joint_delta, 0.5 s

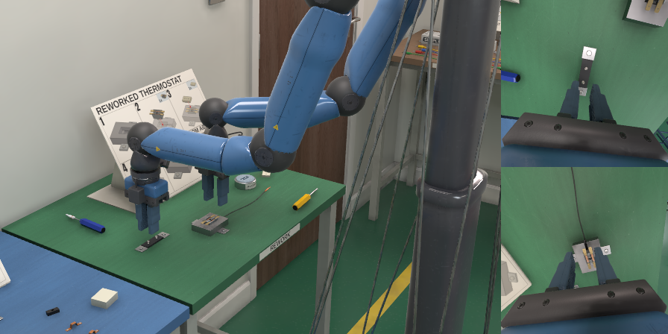R joints -40 20 71 0 -91 -44, 442 93 71, 0 0 -100, -100 9 0, 36. L joints 8 12 79 0 -91 82, 506 276 52, 0 0 -100, -100 0 0, 22. Torso joints 841. Base. Camera -571 1479 916, 50 -76 -41, -84 -55 1

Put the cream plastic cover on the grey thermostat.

R646410622503465577518 B500500500
